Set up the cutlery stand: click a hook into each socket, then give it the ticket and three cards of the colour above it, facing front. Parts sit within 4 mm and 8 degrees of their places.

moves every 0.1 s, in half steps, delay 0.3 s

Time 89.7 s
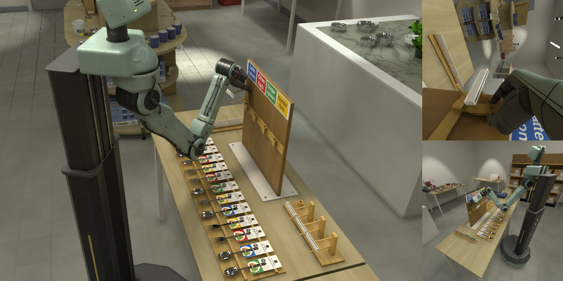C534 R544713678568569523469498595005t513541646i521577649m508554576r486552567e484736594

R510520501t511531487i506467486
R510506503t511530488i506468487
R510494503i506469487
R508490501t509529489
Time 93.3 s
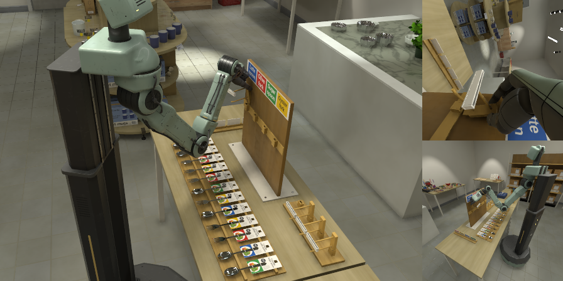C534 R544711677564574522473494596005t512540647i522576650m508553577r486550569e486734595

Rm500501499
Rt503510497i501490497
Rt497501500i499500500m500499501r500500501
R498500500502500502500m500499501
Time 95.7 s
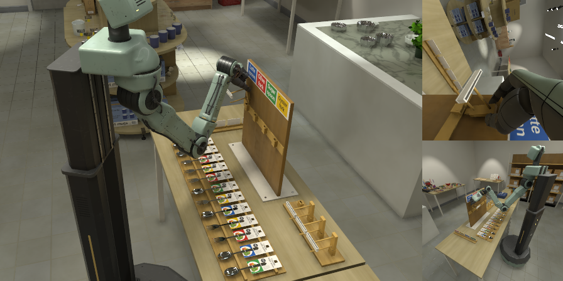C534 R543711677564574522475492597007t517538648i522576650m508552578r486550569e485735595

R502502500502500482500t500511497i501489497
R502502502501500484500t500510497i502490497
R502500502t500511497i502489497
R502498500498500500500t500512497i502488497
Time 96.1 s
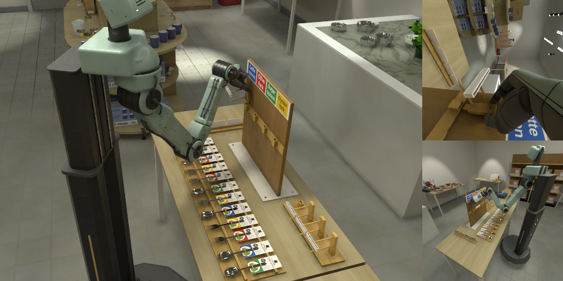C534 R544711678573565523474494596009t518538648i521577650m508554575r486552567e481738592

R502498500497500508500t500515496i501486496
R502498500497500512500i502485496
R502498500497500510500t501514496i502486496
R502498500499500506500t501512497i502487497
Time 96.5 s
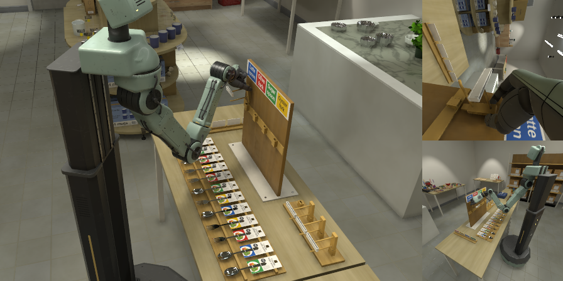C534 R544711678575562523474496596009t516538648i521576650m508554575r486552567e479739592

Rt500510497i501490497
Rt500508498i501491498
Rt501506499i501493498
Rt502505499i501494499m500499501r500500501
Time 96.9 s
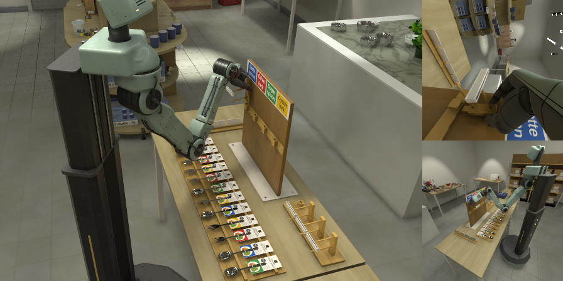C534 R544711678571567522474495597008t515538648i521577650m508554575r486552567e482737594

Rt502504499i500496499m500499502r500499502
R498500498t502504499i500497499m500499504r500499503
R494500499t502503499i500497499m500499504r500499504
R488502497m500499504
R484502496502502500500t500507498i501493498r500499502
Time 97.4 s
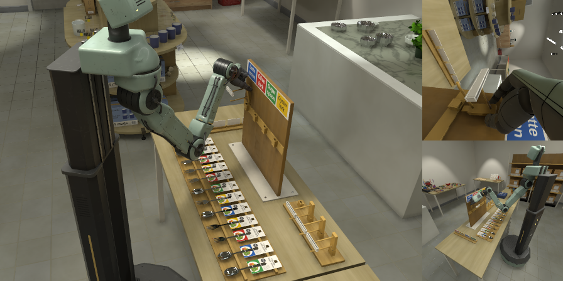C534 R545711678571567522474495597009t516537648i521577650m508554576r486551568e482737594

R479502494t500512497i502488497m500501500r500500499
R477502494t500518495i502482495m500501498
R479502494502502502500t502520494i503480494m500501497r500501497
R481504494t502519495i502481494m500500497
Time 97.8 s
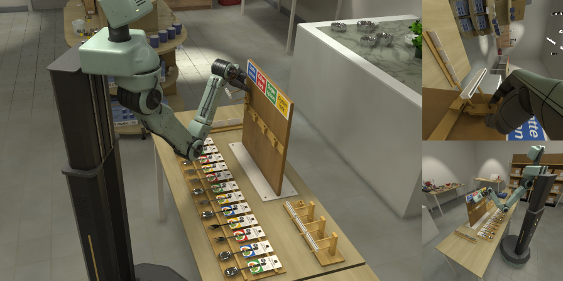C534 R542711677571567522475495597008t517537648i521577650m508552581r487550572e481738593

R481504494t503515496i502485495m500501497r500501498
R481502494t503511498i501489497r500501498
R486502495t503508498i501492498
R492502499500502500500t503506499i501494499
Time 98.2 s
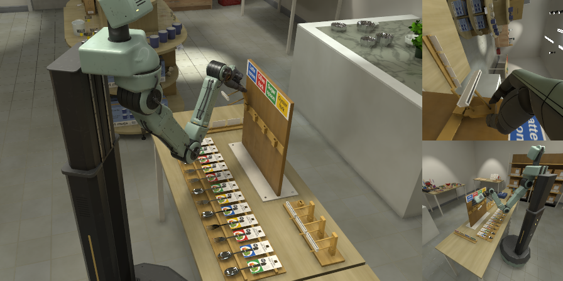C534 R538712676571567522476493597007t514539648i522576650m509553578r486551569e478740591

Rt503505499i500496499m500499501r500499501
Rt503504499i500497499m500499503r500499503
R500498498t503503499i500497499m500499504r500499504
Ri500498499m500499504r500499504
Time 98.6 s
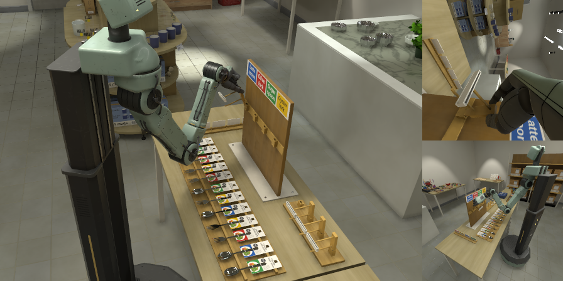C534 R535712675571567522477493597009t514538648i521576650m509554576r486552567e476741591

Rt501504499i500496499m500500504r500499503
R500500500t499507498i501492498m500500502
R504500502t499513497i502487497m500500499r500500499
R506500503t500519494i503481494m500500497r500501497
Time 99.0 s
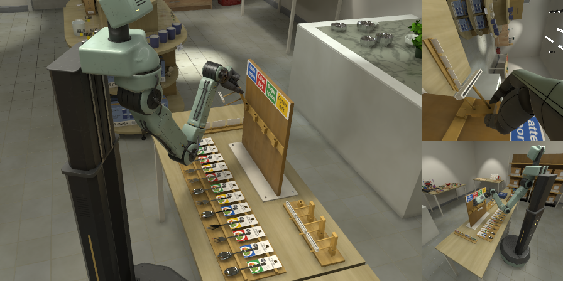C534 R535712675571567521477493597009t517537648i521578650m509553580r487550571e476741591

R510500503t502518495m500500496
R510500503t503515496i503485495r500501497
R510500503t503512497i502487496m500501497
R508500501t503511497i502489497r500501498
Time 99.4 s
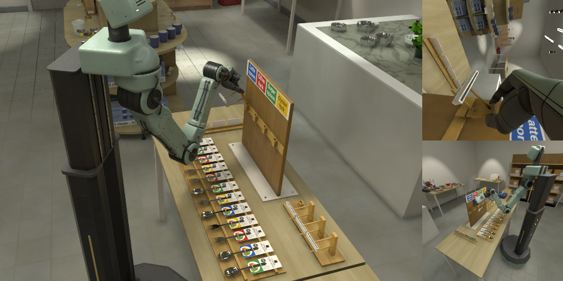C534 R535712675571567521477493597007t514538648i521576650m509553580r487550571e476741591

Rt503510498i501491498
Rt502509498
R500498500t502508498i501492498
Rt502506498i500493498
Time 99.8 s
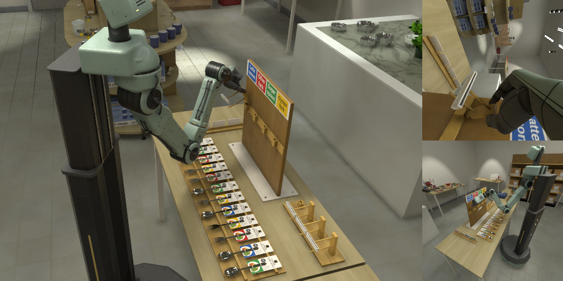C534 R538713676571567521477493597008t514538648i521576650m509554576r486551568e477740591

Rt503505499i500495499
Rt503504499i500497499m499500502r500499502
R500500500504500502500t502508499i501494499
R498500498506500501500i501493498m500500501r500500501
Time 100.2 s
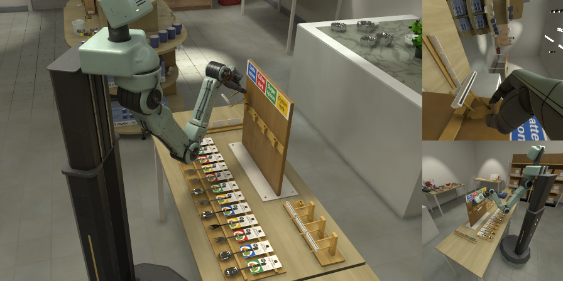C534 R538713676571567521477493597008t514538648i521576650m509554576r486552568e477740591

R497500494510502503500t500510498i501490498m500500499r500500499
R497502492516502504500t500507498i501491498
R499502490519502506500t502505498i501494498
R499502490521502506500t502504499i500495499m500500501r500500501
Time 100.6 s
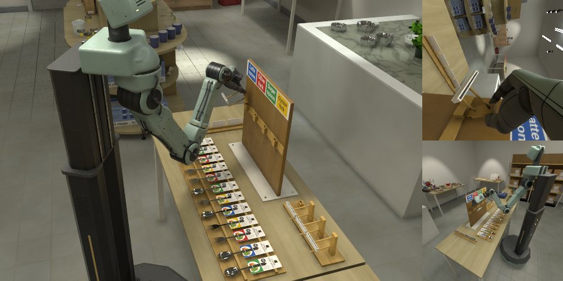C534 R538713676571567523477491597009t516538648i521577650m508554578r487551569e477741590

R497504492518502504500t503504499i500497499m500499503r500499502
R497506494514502505500t501506499i500496499m500499504r500499503
R498506496t500508498i501493498m500500502r500500501
R500508498i501492498m500501499r500501499
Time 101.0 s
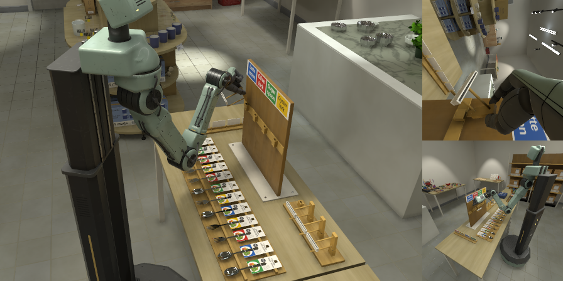C534 R537713674568566531479477595009t516537648i521577650m508554577r487551569e475744584

Rt500508498i501491498m500501497r500501498
Rt501509498r500501498
Rm500500498r500501498
Rt501507498i501492498
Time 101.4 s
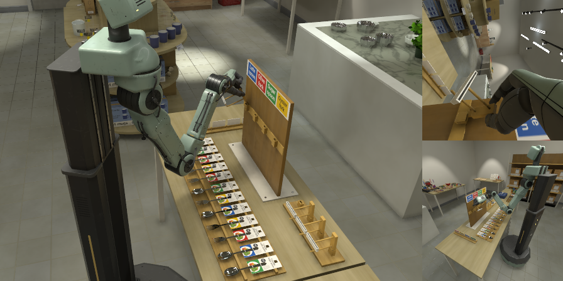C534 R537714674567566535481470594008t515538648i521577650m508553579r487551570e473746580

Rt502505499i501495499
Rt503504500i501496499m500500502r500499502
R498500498496498498500t503503500i500497499m500499503r500498503
R497502494492496497500m500499504r500498504
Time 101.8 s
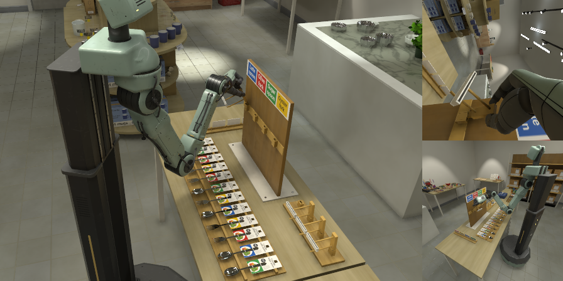C534 R537715674567566535481470594008t515538648i521577650m508554576r487552568e473746580

R495502492490496497500t502503499i500498499m500499504r500499504
R498500498488496499500m500500504
R499500508484498499500m500500504r500499503
R499502512484500499500t499507498i501493498m500500502
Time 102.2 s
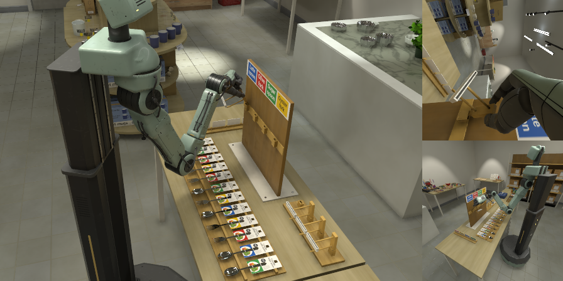C534 R536715673567566533479475594009t517537649i521577650m508552580r487550571e473746581

R499500512486500499500t499513497i502486497m500500499r500500499
R499500506t500521494i503479494m500500497r500501497
Rt502525491i504475491m500500496
Rt503520493i503480493m500500496r500501497
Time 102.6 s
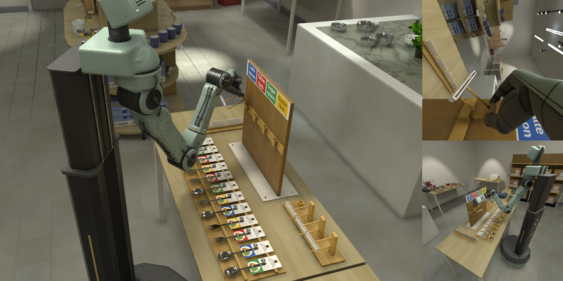C534 R536715674568569527477485596008t517538648i521577650m508552584r487549575e475744585

Rt503514496i502486496m500500497r500501497
Rt502510497i501490497m500501497r500501497
Rt502508498i501492498r500501497
Rt502507499i501494499m500501498
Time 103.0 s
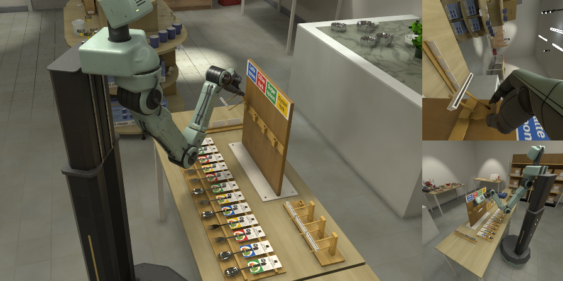C534 R536715675568569525477487596006t514539648i522576650m508552579r487550571e476742587

R502500498t502506499
Rt502506499i500495499m500501500r500500501
Rt503504499i500496499m500500502r500499502
Rt503503499i500497499m500499504r500499503
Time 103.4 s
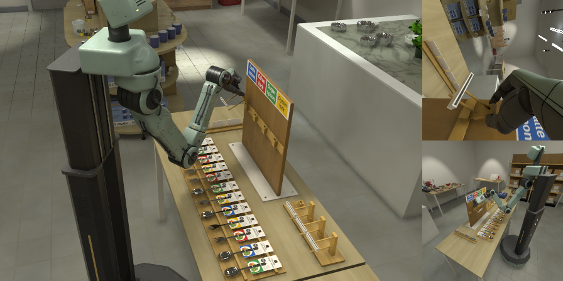C534 R536715675568569525477487596008t515538648i522577650m508553576r487551567e476742587

Rm500499505r500499504
R500500500t502502500i500498500m500499505r500499504
R496498500498502500500t500506499i500494499r500499503
R496498500496502504500t500510497i501490497m500501500r500500501
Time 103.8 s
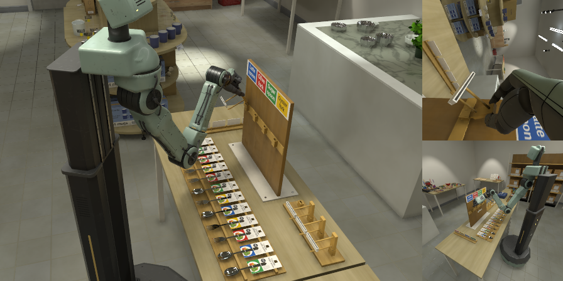C534 R536715674568569525477487596009t517537648i521577650m508553579r487550570e476742587

R500496504495502511500m500501497r500501497
R507498505496504516500t500507498i501493498m500500496
R513496507496502516500t500508498i501493498m500500496r500501497
R514496505493500515500t501513497i502488497r500501498
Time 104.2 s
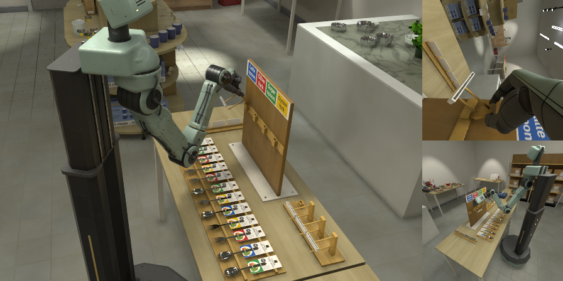C534 R536715674566571523478489597008t516538648i521577650m508553582r487550573e476742588

R512496503495500514500t501516496i502485496m500501498
R508496503497502510500r500500498
Rt501513496i502487496
Rt501509498i502490497m500500499r500500499
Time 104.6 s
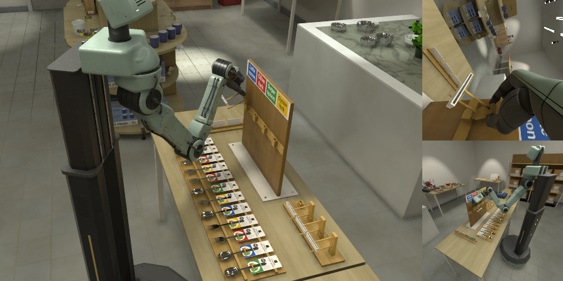C534 R538715676557580519481490598008t515538648i521576650m508553577r487551569e482737593

R500500498t502507499i501492498
Rt502505499i500495499
Rt503504499i500496499m500500502r500500501
R502500500502500496500t503504499i500497499m500499503r500499503
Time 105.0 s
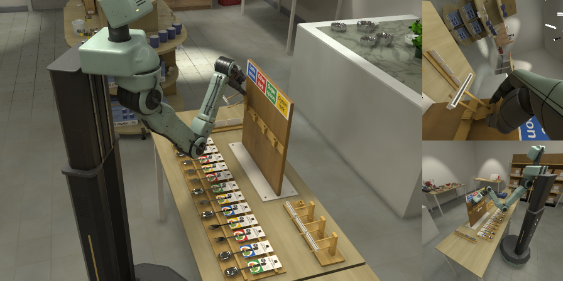C534 R538715676555582518482491598008t514538648i522576650m508554576r487551568e484735595

R504500502503500492500t503503499i500497499m500499505r500499504
R506500501505500487500t502504499m500499504r500499504
R508500501507500485500t502508498i501493498
R510502501506500483500t502513497i502488497m500501500r500500499
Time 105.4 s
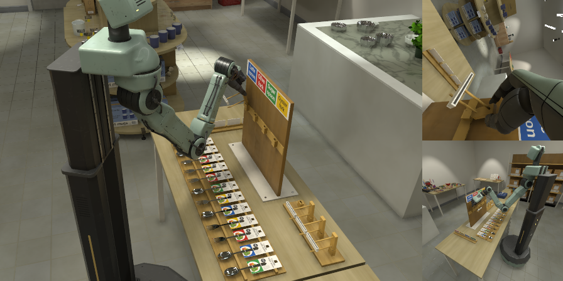C534 R539715676557580519482490598009t516537648i521577650m508553578r487551570e483736594

R510502503506500483500t502519495i503482495m500501498
R512504503504500484500t502521494i503481494m500500497r500501497
R512506503505500486500t502518494m500500497r500501497
R510508503503500490500t501514496i501486496m500501497
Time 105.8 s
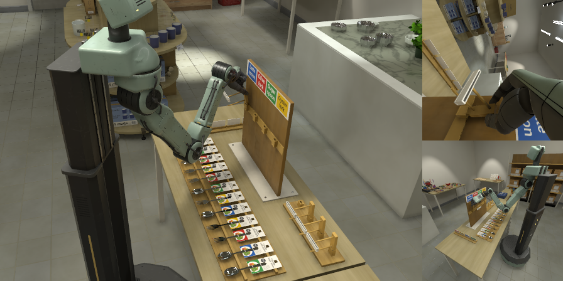C534 R541715676565572522480488597008t516538648i521576650m509553581r487550572e480739591

R508510501501500492500t501510497i501490497r500501498
R504510502t501508498i501492498
R502508502502500498500t501507498i501493498m500500499
Rt502506499i501494499
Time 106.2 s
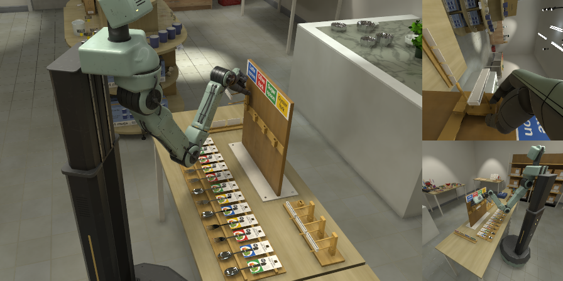C534 R544716677572566524479487597008t515538648i521576650m509554577r487551568e478741588

Rr500500501
Rt501508498i500493498
Rt501507498i500494498m500500501
Rt500503499i500497499
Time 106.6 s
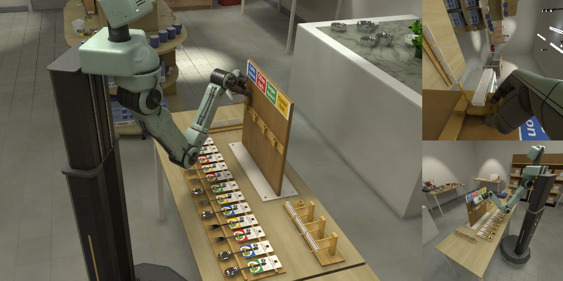C534 R544717678573564525479487597009t515537648i522577650m509554576r487552567e477742587

Rt501500500i501500500m500500499r500500499
R500500498t500499500m500500499
Ri500501500
Rt500499500i500501500
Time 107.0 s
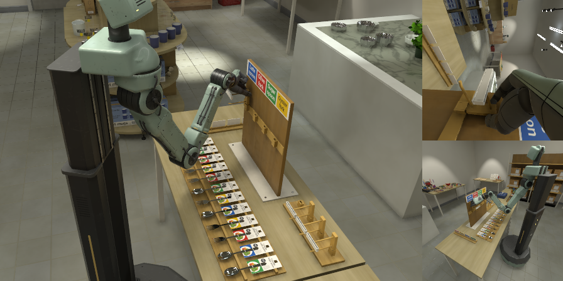C534 R544717678573564524479487597009t515537648i521577650m509554576r486552568e477742587

Rt500499500i500501500
Rt500495500i499505500m500500501r500500501
Rt502493500i499506500m500499506r500498506
Rt503494500i499504500m500499507
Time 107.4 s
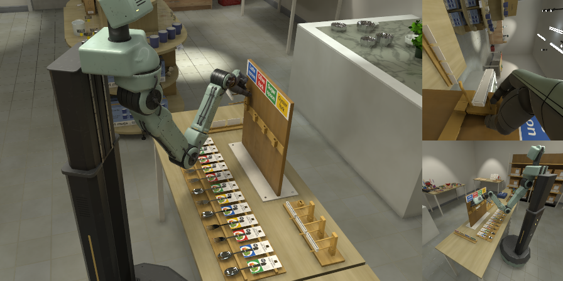C534 R544717677573564525479487597012t515536648i522579650m509554575r487552567e477742587

Rt503497500i499501500m499500507r500499506
Rt502499500m499500507r500499506
Rm500500506r500499506
Rm500499504r500499504
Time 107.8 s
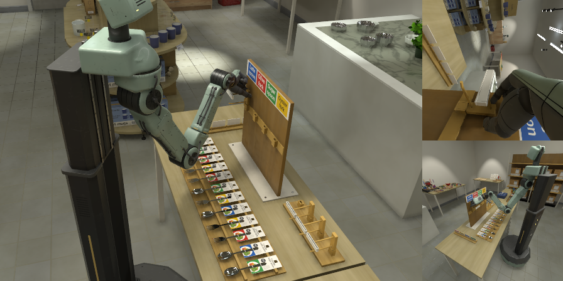C534 R544717677573564525479487597020t517529648i520584650m509553582r487550573e477742587

Rm500500502
Rt501500500m500500502
hold
R500500500498498500500
R500500500496498500500
R502500502494496501500
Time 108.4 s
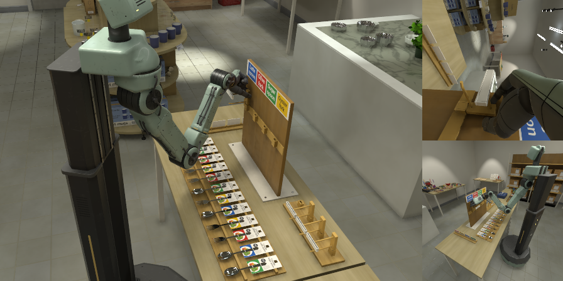C534 R544717677573564525479487597020t519529648i520584650m508552589r487549579e477742587

R502500502490494503500
R502500502488492503500
R504498502486492501500
R504500502488494501500
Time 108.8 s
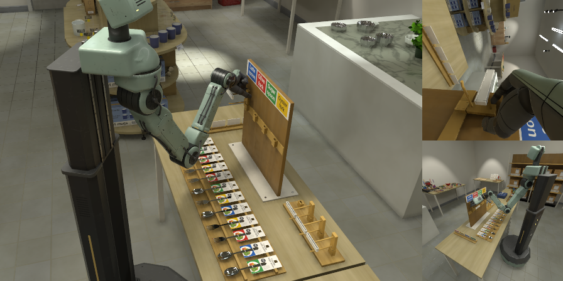C534 R544717678572565524477489597020t519529648i520584650m508552590r487549579e478742588

R502498502492496503500
R500500500496496502500
R500500500498498500500
hold
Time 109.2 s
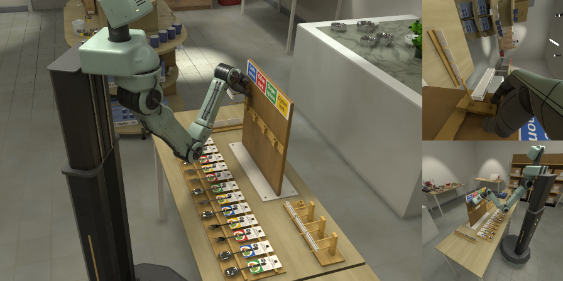C534 R545717678570568522472498596020t520529648i520584650m508552590r487549579e481738591

hold
R502500500500500502500
R504500502498500504500i500498500
Rt499504500i500495500
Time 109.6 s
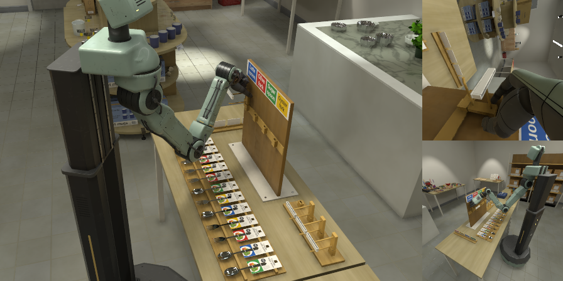C534 R545717678569569521471500596020t520529648i520584650m508552590r487549579e482738592

R502504500t499504500i500495500
R502504500i500494500
Rt499503500i500494500
Rt499503500i501494500
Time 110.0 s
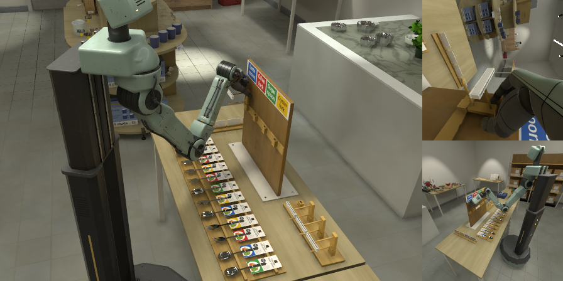C534 R545717678568570521471500596019t520529648i520582650m508552590r487549579e483737593

Rt499504500i500499499
Rt499504500
Rt499500500i500497500
Rt500515496i503480495m500500498r500500499
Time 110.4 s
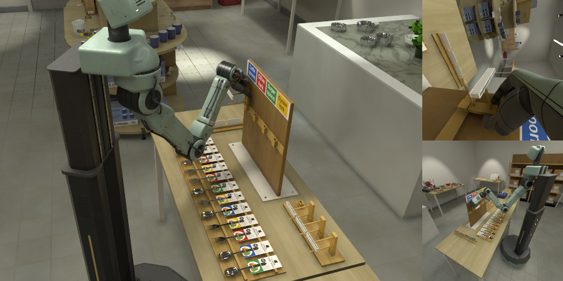C534 R545718678568570521471500596012t520533649i521576651m508552590r487549579e483737593

Rt502531488i506465486m500499496r500500496
R502504500t504543480i509456477
R502506498500502500500m500500496r500500496
R502512498t504542480i508456476m500500496r500500497
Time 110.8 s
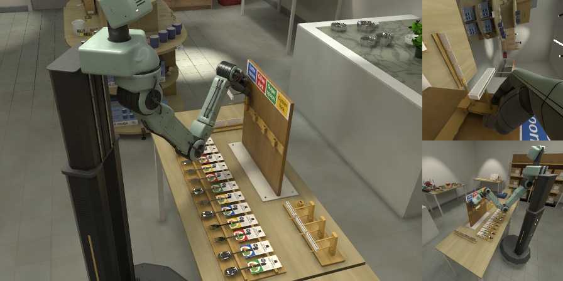C534 R545718678568570521471500596009t521535649i521575650m508552589r487549579e483737593

R502518500500502500500t505541481m500500496r500500497
R502522500498504500500m500500496r500501497
R502528500
R504532500496502502500m500500496r500501497
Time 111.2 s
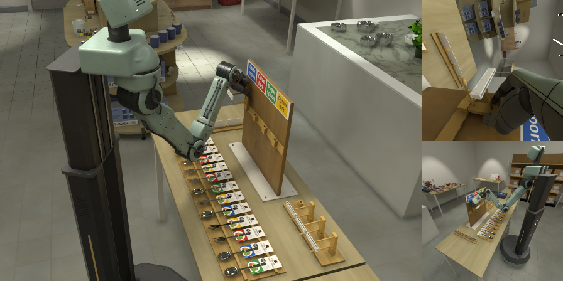C534 R545718678568570521472500596007t520537648i521574650m508552584r487549574e482737592

R504534500
Rm500501497r500501497
R506532501
hold
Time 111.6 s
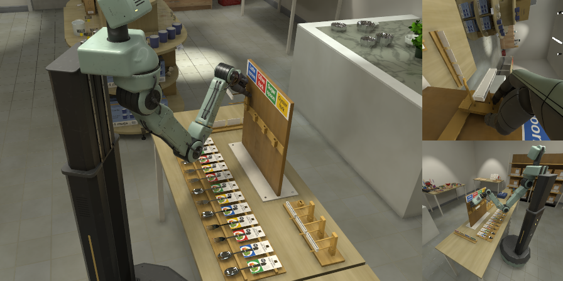C534 R545719678569569520474499596006t517538647i521575650m508552580r487550571e481738592

Rt509540481m500501499r500501499
hold
R506526501
R506522501496500502500
R504514500
R502506500498500500500
